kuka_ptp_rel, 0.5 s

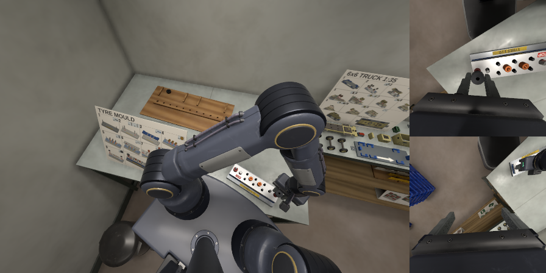R joints -16 -3 -39 97 -21 77 -3, 331 -431 1157, 1 0 -100, 29 96 0, 110. L joints -55 65 -1 97 -19 36 58, 293 -162 875, 0 0 -100, 23 97 0, 31. Torso joints 582. Base. Head 35 61. Camera 25 34 1577, 39 27 -88, 57 -82 0

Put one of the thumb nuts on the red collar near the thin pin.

R: PTP_REL {A1 0.03, A2 0.10, A3 -0.05, A4 -0.06, A5 0.07, A6 -0.03, A7 -0.07}
L: PTP_REL {A1 0.04, A2 1.35, A3 -0.27, A4 -0.35, A5 -0.11, A6 -1.02, A7 0.08}
L: GRIP(0.3)
